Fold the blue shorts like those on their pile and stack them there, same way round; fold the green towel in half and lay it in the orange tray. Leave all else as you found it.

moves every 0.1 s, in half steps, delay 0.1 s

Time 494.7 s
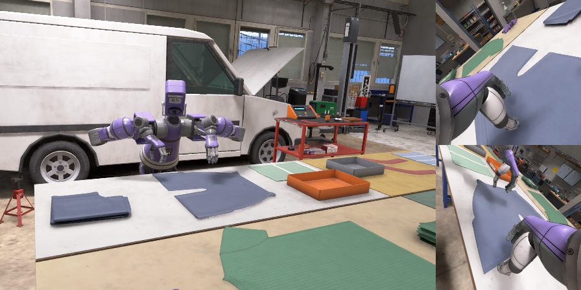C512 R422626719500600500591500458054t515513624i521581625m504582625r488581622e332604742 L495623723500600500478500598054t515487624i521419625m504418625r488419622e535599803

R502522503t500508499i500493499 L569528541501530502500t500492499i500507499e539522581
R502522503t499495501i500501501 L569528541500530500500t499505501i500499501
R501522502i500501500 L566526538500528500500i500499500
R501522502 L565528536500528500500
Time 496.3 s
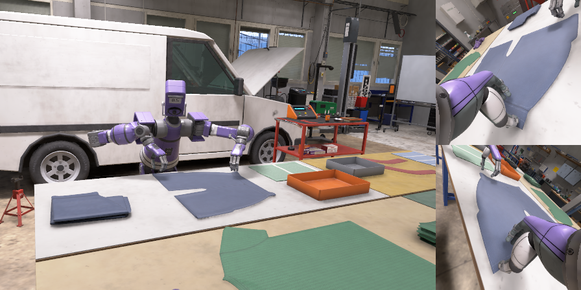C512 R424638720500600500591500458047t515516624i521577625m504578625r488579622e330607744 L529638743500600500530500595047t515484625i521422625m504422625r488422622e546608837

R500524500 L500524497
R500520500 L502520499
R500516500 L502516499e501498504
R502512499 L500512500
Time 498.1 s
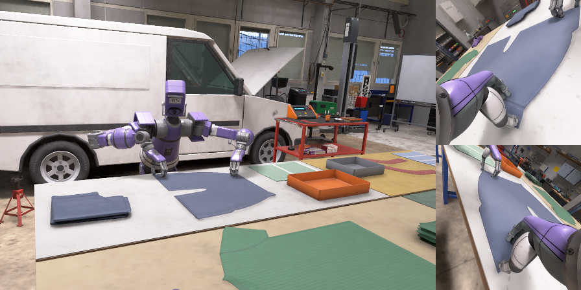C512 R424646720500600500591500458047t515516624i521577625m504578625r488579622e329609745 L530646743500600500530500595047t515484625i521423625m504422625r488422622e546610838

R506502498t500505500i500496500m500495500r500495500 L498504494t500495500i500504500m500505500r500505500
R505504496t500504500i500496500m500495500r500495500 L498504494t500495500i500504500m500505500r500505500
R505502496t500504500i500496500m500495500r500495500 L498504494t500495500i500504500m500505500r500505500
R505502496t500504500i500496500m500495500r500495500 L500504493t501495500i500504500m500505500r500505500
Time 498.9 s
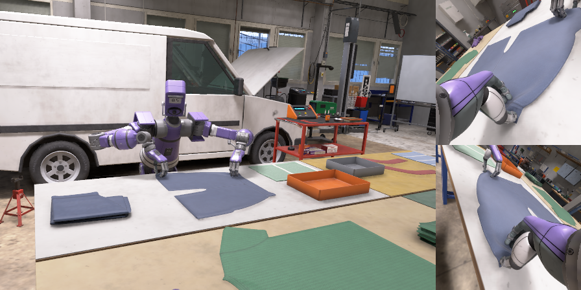C512 R426646719500600500591500458027t515525625i521567625m504567625r488565622e331610743 L529646740500600500530500595027t515475625i521433625m504433626r488435622e546610835

R505504496t500505500i500496500m500495500r500495500 L498504494i500504500m500506500r500505500
R505504496t500505500i500496500m500495500r500495500 L498504494t500496500i500505500m500506500r500505500
R506504495t500506500i500496501m500494500r500495500 L500504493t500494500i500506500m500506500r500505500
R506504495t500506500i500496501m500494500r500495500 L500504493t500493499i500505500m500506499r500505500
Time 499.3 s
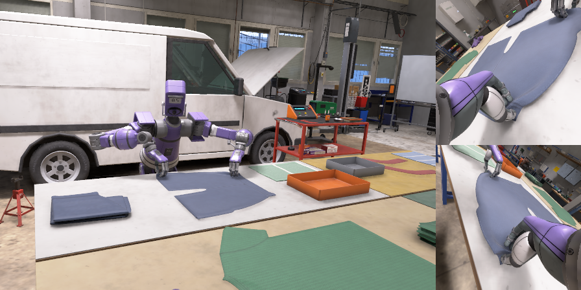C512 R428646719500600500591500458017t515530625i521562625m504562626r488559622e332610742 L528646739500600500530500595017t515471625i521438625m504439626r488441622e546611834

R505504496t500506500i500495500m500494500r500494500 L498504494i500506500m500506500r500505500
R505504496t500506500i500494500m500494500r500494500 L498504494t501494500i500506500m500506500r500505500
Rt500506499i500494499m500494499r500494500 Li500506500m500506500r500506500
Rt500507499i500494499m500493499r500494500 Lt501495500i500507499m500506499r500506500
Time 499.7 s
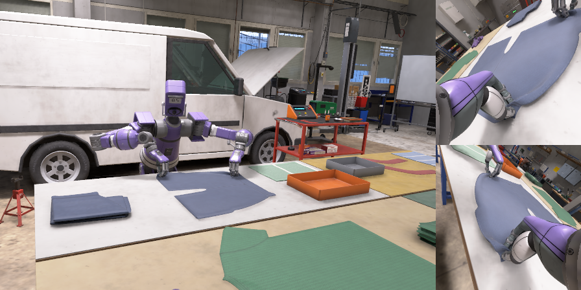C512 R429646718500600500591500459005t515536625i521556626m504556626r488552622e334610741 L528646738500600500530500595006t514465625i521445626m504445626r488447622e545611833

Rt500507499i500494499m500493499 Lt500492499i500507498m500507499r500505500
Rt500502499m500496499 Lt500494499i500507498m500507499
Ri500493499m500499499r500498499 Lt502480493i499512496m501506497
Rt500506499i500497499m500497499 Lt505464484i498521491m501511494
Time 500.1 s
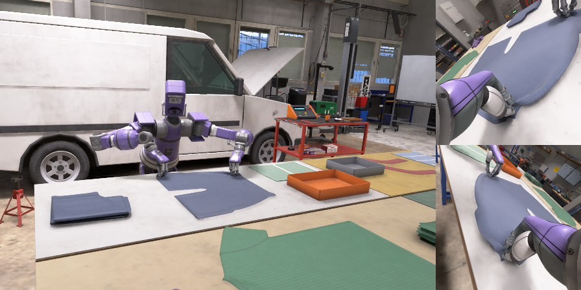C512 R429646718500600500591500459003t515536625i521553626m504553626r487548622e334610741 L528646738500600499531501595002t514465626i522448626m503448627r488453622e545611833

Rt502523493i499489496m501493497 Lt507453473i496528486m502515491
Rt504538483i498481490m501488494
Rt506546473i497474486m501485492 Li497528485
Lt507453473
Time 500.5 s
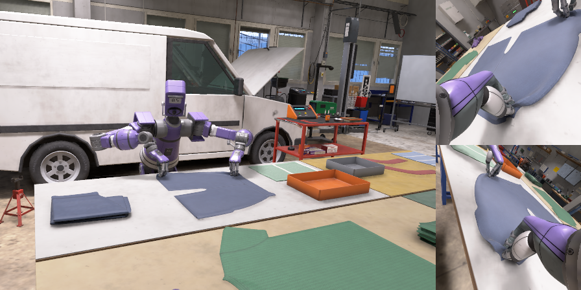C512 R429646718500600500591500459000t515538625i521554626m504553626r487549622e334611741 L528646738500600499531500595000t514463625i522449626m502449626r488453622e545611833

Rm500485492 Lm504515492
Ri497473486r502492496
hold
hold
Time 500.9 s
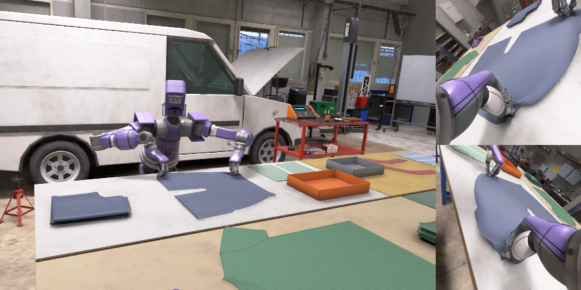C512 R429646718500600500591500459000t516539625i522554626m508553626r488546621e334610741 L528646738500600499530500595000t514463625i522449626m503449626r488453622e545611833

hold
hold
hold
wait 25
R500490497 L502496499
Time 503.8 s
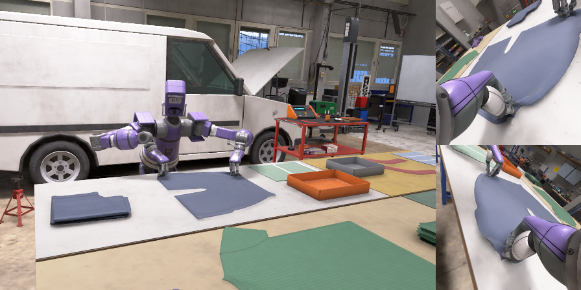C512 R429646718500600500591500459000t516539625i521554626m507553626r488543619e334610741 L528646738500600499530500595000t514463625i522449626m503449626r488453622e545611833

R502474496 L503486498
R504462492 L504478495500498500500
R506456491 L504474495
R506454488500502500500 L502474493500498500500
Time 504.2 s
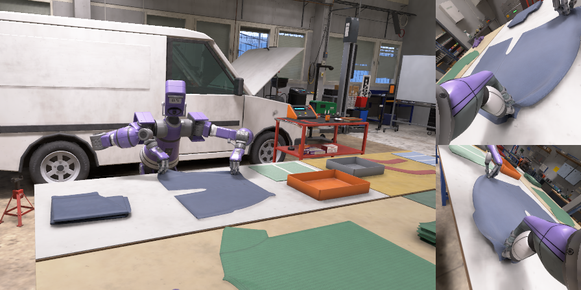C512 R429640717500600500591500458000t516539625i521554626m507553626r488542619e335610740 L528643737500600500530500595000t514463625i522449626m503449626r488453622e545610832

R508450484500504500500 L506472491500498500500
R510446480500504500500 L507470490500496500500
R511444479500504500500 L506468488500494500500
R512444476498506501500 L508468487500492500500
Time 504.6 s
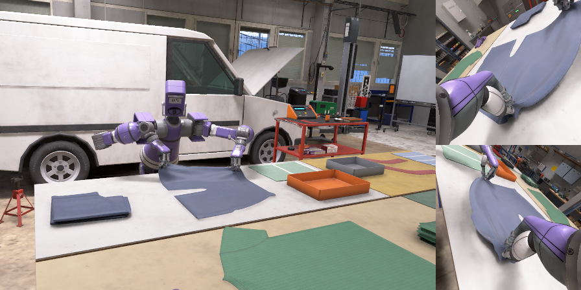C512 R431630713500600500590500456000t516539625i521554626m507553626r489542619e339608736 L529637735500600500528500596000t514463625i522449626m503449627r488453622e545608829

R512450476498506501500 L508470487500492500500
R508468484500504500500 L506482491
hold
hold
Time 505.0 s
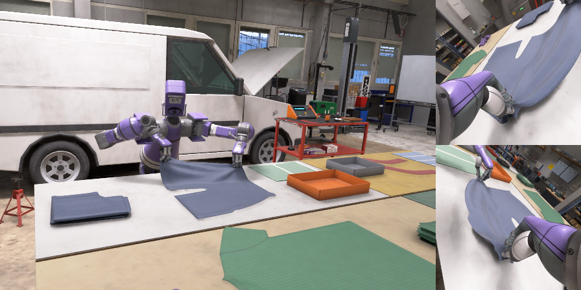C512 R433621709500600500588500453000t516539625i521554626m507553626r489542619e345605732 L531632733500600500524500597000t514463625i522449626m503449627r488453622e545606826

hold
hold
hold
hold
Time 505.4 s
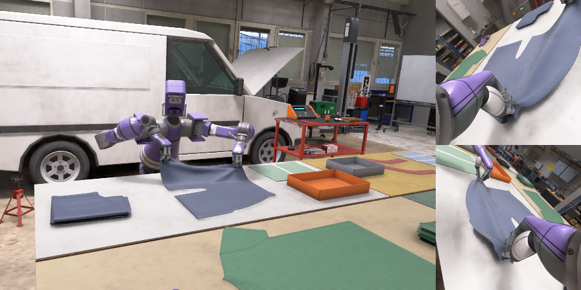C512 R433621709500600500588500453000t516539625i521554626m507553626r489542619e345605732 L530632733500600500524500597000t514463625i522449626m503449627r488453622e545606826

hold
hold
R506476485500504500500 L504486492500494500500
R515454471500508500500e529476483 L508472484500490500500
R521442461500512500500 L510466477500486500500
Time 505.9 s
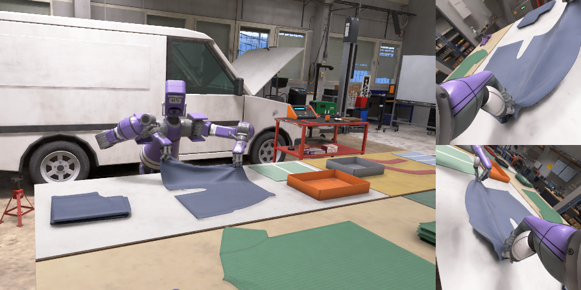C512 R434618708500600500588500452000t516539625i521554626m507553626r489542619e346605732 L531630732500600500521500598000t514463625i522449626m503449627r488453622e544605826

R520446460498512501500 L513470478500486500500
R521448459498514501500 L513470478499484498500
R521452459500514500500 L512472476499482498500e493480478
R523454457500516500500 L513474475500482500500e492476476
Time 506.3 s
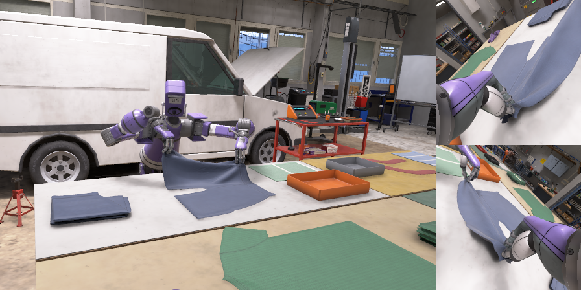C512 R439607699500600500583500444000t516539625i521554626m507553626r489542619e356599727 L534624727500600500510500599000t514463625i522449626m503449627r488453622e543602821

R522456453500518500500 L512474473500480500500
R524458452497518500500 L515476473500480500500
R524462452497518500500 L514478472499480498500
R525466453498516501500 L513480475499480498500
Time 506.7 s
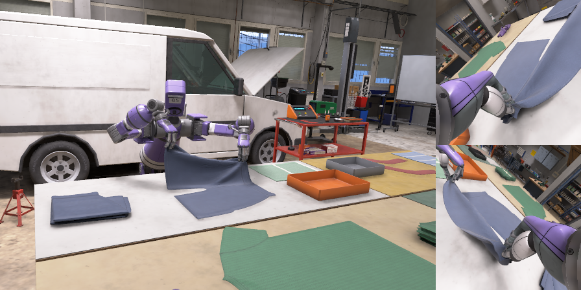C512 R443598689500600500575500434000t516540625i521554626m508554626r489542619e366593724 L537619722500600500497500600000t514463625i522449626m503449627r488453622e541598815

R523470455500516500500 L513484475500480500500
R521474459499516498500 L513486478500480500500
R520478460497516500500 L510486477499482498500
R518482464498514501500t505543474 L510488480499484498500
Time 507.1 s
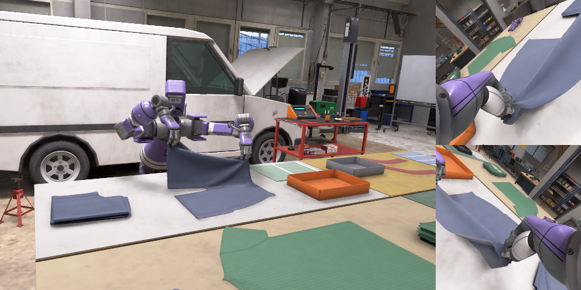C512 R448592680500600501567500426000t516540625i521554626m508554627r489542619e376587723 L539615716500600500482500598000t514463625i522449626m503449627r488453622e539595810

R517486469498512501500 L509492483500486500500
R510490480 L507496490500490500500
hold
hold
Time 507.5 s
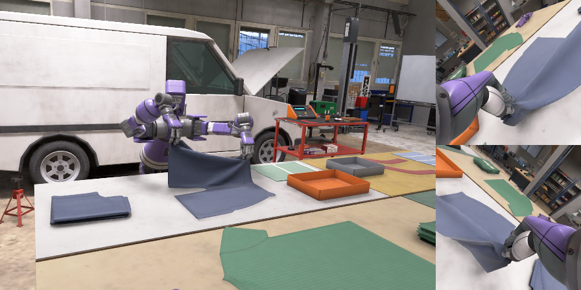C512 R451589674499600500562500421000t516540625i521554626m508554627r489542619e383583724 L541614713500600500474500596000t514463625i522449626m503449627r488453622e536593806

hold
hold
hold
R500500503 L498498501 B501500500
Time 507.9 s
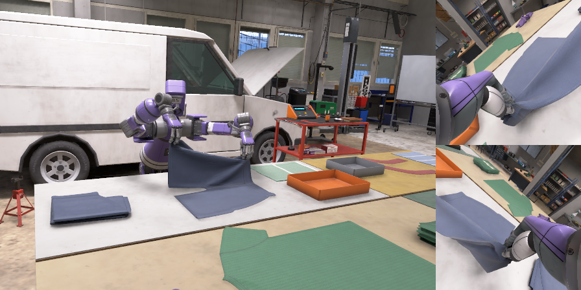C512 R451589674500600500562500421000t516540625i521554626m508554627r489542619e383584724 L541614713500600500474500596000t514463625i522449626m503449627r488453622e536593806

R496500505 L498498504 B502500500
R496500505 L498500507 B503500500
R496500508 L496502508 B504500500
R496500511 L494500509 B506500500
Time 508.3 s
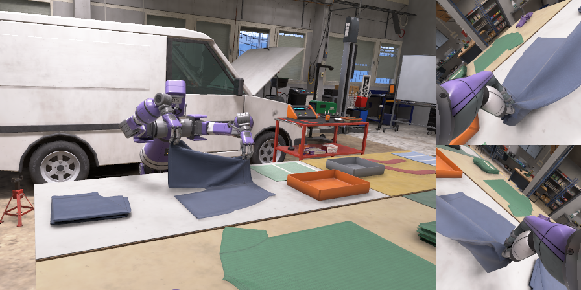C512 R451589675500600500562500421000t516540625i521554626m508554627r489542619e383584723 L541614713500600500474500596000t514463625i522449626m503449627r488453622e537593807

R493500510 L496498511 B507500500
R493500510 L494500512 B507500500
R494498515 L492500513 B508500500
R492498519 L491498517 B509500500
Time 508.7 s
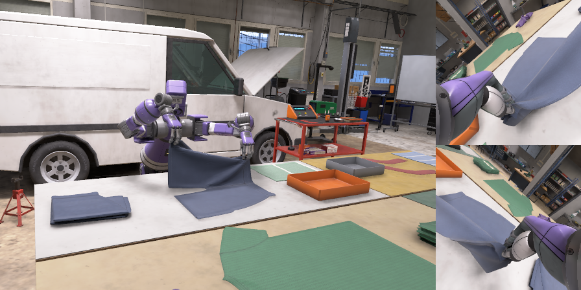C512 R451590675500600500562500421000t516540625i521554626m508554627r489542619e382585721 L541614713500600500474500596000t514463625i522449626m503449627r488453622e539594806

R491500517 L492500519 B510500500
R489500518 L490500520 B511500500
R489498521e478500504 L489498521 B512500500
R489500521 L489500521 B512500500
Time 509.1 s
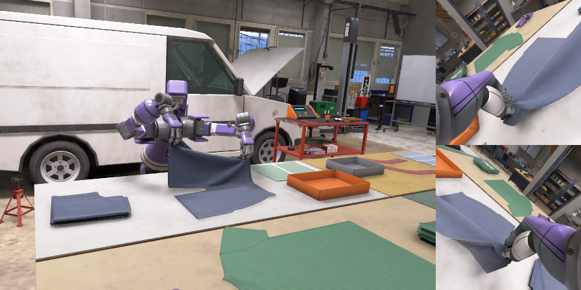C512 R451589675500600499562500421000t516540625i521554626m508554627r489542619e381586717 L540614713500600499474501597000t514463625i522449626m503449627r488453622e543595806

R487500522 L490502523 B513500500
R487498525 L487500525 B514501500
R485500527 L488500527e509496521 B515501500
R488502527 L488500527e509494526 B515500499
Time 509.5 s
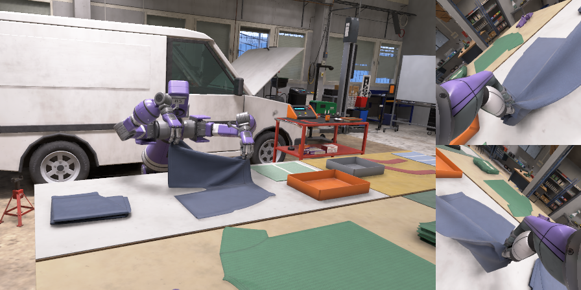C512 R451589675500600499562500421000t516540625i521554626m508554627r489542619e379586713 L541614713500600499474501597000t514463625i522449626m503449627r488453622e548595805

R486500528 L485498529 B515500499
R483498528 L482500529 B516500500
R484498532502500499500 L486498531 B517500500
R486500531 L486500531 B517500500
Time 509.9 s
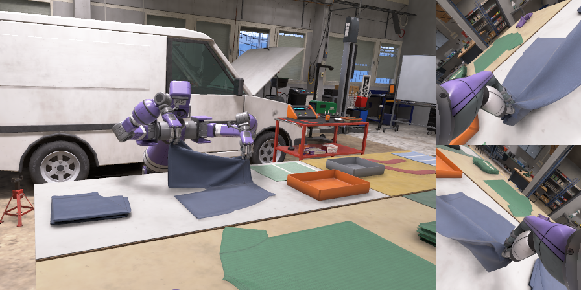C512 R451589675500600499562500421000t516540625i521554626m508554627r489542619e378587708 L540614714500600499474501597000t514463625i522449626m503449627r488453622e552595804

R483500531 L483500531 B517500500
R483498531 L484500532 B518500500
R483500531 L484500532 B518500500
R483502531 L486500531 B518501500
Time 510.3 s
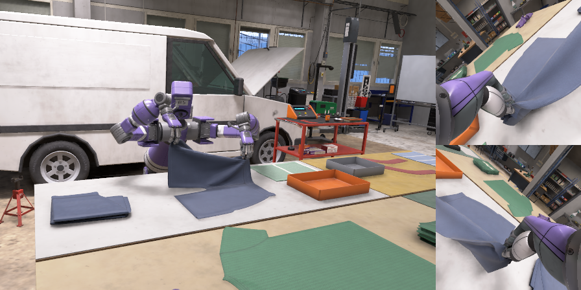C512 R451589675500600500562500421000t516540625i521554626m508554627r489542619e377588702 L540614714500600499474501597000t514463625i522449626m503449627r488453622e557595803

R483498533e479498506 L484500532 B518501500
R484498532e480494507 L484500532 B518500500
R483498531 L484500532 B517500500
R481500532 L481500532 B518500500
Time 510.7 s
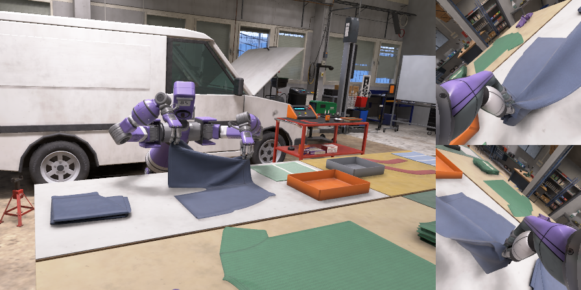C512 R451589675500600500562500421000t516540625i521554626m508554627r489542619e377588696 L541614714500600499474501597000t514463625i522449626m503449627r488453622e562596801

R484500532 L483500533 B518500500
R486500531 L486500531 B517500500
R485500529 L485498529 B517500499
R483498531 L485498529 B516500499
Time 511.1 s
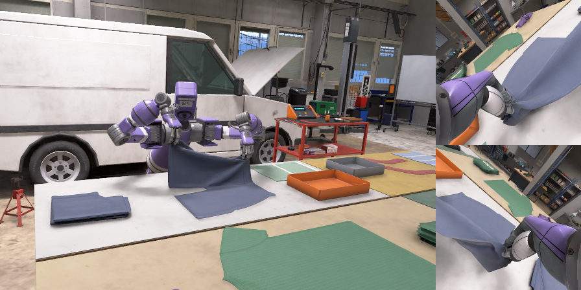C512 R451589675500600500562500421000t516540625i521554626m508554627r489542619e377588691 L541614714500600499474501597000t514463625i522449626m503449627r488453622e566596799

R485500527 L486500528 B516500500
R486500528 L486500528 B515500500
R488498527 L486500528 B515501500
R487498525 L487500525 B514501500
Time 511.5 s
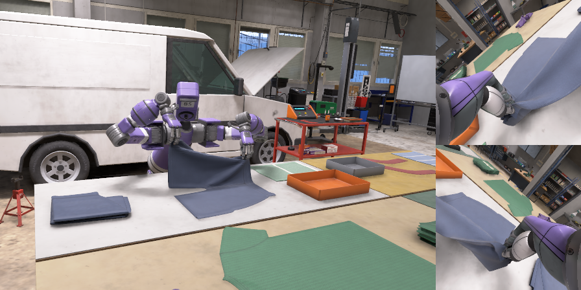C512 R451590675500600500561500421000t516540625i521554626m508554627r489542619e377588686 L540614714500600499474501597000t514463625i522449626m503449627r488453622e570596797

R487500525 L488498524 B514500500
R487500522 L488498524 B513500500
R487500520 L489500521 B512500500
R490500520 L490500520e501492517 B511500500
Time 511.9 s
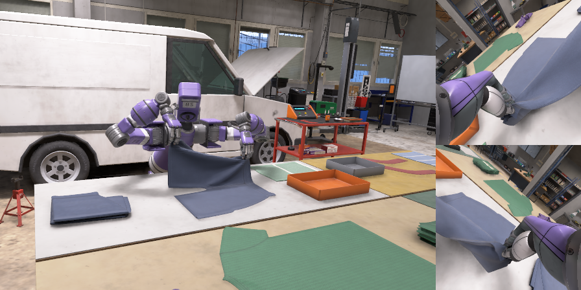C512 R451589675500600500561500421000t516540625i521554626m508554627r489542619e378587682 L540614714500600499474501597000t514463625i522449626m503449627r488453622e573596796

R490498520 L490500520 B511500500
R491498517 L491500517 B510500500
R491500514 L492500516 B509500500
R492500513 L494498515 B508500500
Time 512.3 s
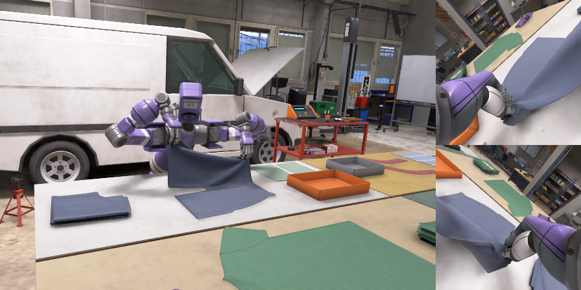C512 R451589675500600500561500421000t516540625i521554626m508554627r489542619e378587679 L540614714500600499474501597000t514463625i522449626m503449627r488453622e575595795

R492498513 L494498512 B507500500
R496498511 L494500509 B506500500
R496500508 L496500508 B504500500
R496500505e495496504 L496500508 B503500500
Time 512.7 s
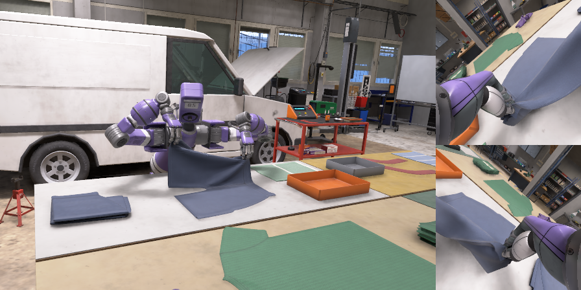C512 R451589675500600500561500421000t516540625i521554626m508554627r489542619e379587677 L540614713500600499474501597000t514463625i522449626m503449627r488453622e576594794

R496500505e495496504 B503500500
R498500504e494494505 L498500504
Re500500500
hold
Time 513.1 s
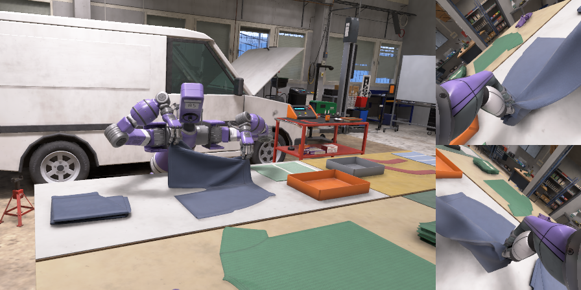C512 R451590675500600500561500421000t516540625i521554626m508554627r489542619e378586676 L540614713500600500474500597000t514463625i522449626m503449627r488453622e577595793

hold
hold
hold
hold
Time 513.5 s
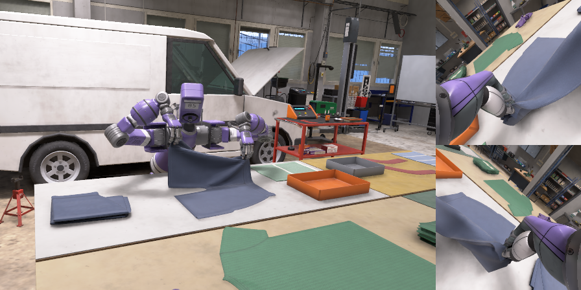C512 R451589675500600500561500421000t516540625i521554626m508554627r489542619e378586676 L540614714500600500474500597000t514463625i522449626m503449627r488453622e577595793

hold
hold
hold
hold
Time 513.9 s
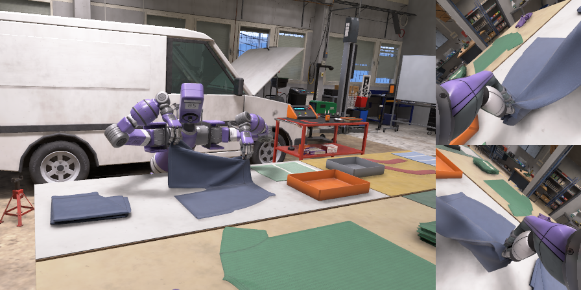C512 R451589675500600500561500421000t516540625i521554626m508554627r489542619e378586676 L540614714500600500474500597000t514463625i522449626m503449627r488453622e577595793

hold
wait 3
R515498471501510502500e510488497 L511500479504490502500
R532494443504518502500e522472496 L523498460508478504500
R540492427505522504500e529462495 L525496451511472504500
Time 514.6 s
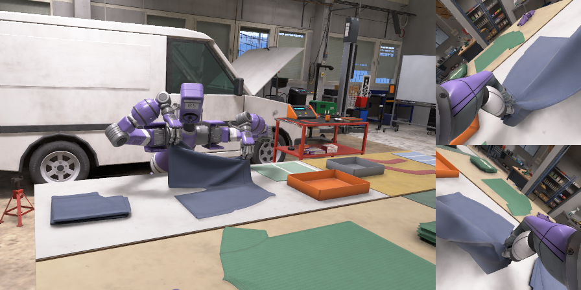C512 R453589671500600501558501419000t516540625i521554626m508554627r489542619e379586676 L542614711499600501470498595000t514463625i522449626m503449627r488453622e577595791

R537490427505524504500e530460497 L522494456511470502500
R536496428502528503500e540470493 L521498459511470502500
R537504424502530503500 L523504457511468502500
R541516421502530503500 L523508455511466502500
